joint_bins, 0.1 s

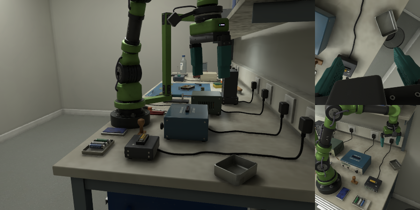R joints 1 18 1 84 -23 91 -110, 440 11 252, 4 6 -100, 99 -14 4, 94. Camera 851 -421 312, -81 53 -24, 55 83 -1

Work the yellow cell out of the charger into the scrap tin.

128 128 128 128 128 128 128 255
